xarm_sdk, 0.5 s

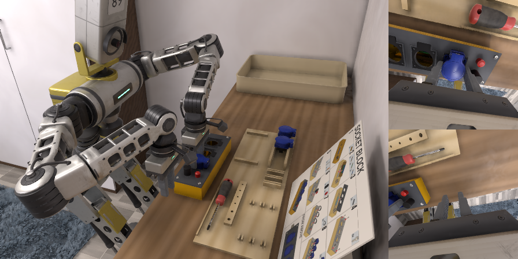R 365 -242 131, 0 0 -100, -7 -100 0, 24. L 372 -28 75, 0 0 -100, -7 -100 0, 49. Base. Camera 675 -836 707, -31 80 -51, 94 34 -4
right.set_servo_cartesian([365.0, -242.3, 131.2, -180.0, 0.1, -3.8])
right.set_gripper_position(184)
left.set_servo_cartesian([372.2, -27.7, 75.0, -180.0, 0.1, -3.9])
left.set_gripper_position(382)
base.move(0.0, 0.0, 0.0)

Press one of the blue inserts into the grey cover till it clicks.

right.set_servo_cartesian([365.0, -242.2, 131.4, -180.0, 0.2, -3.8])
left.set_servo_cartesian([372.4, -28.0, 57.8, -180.0, 0.1, -3.9])
left.set_gripper_position(305)
base.move(-0.1, 0.0, 0.0)
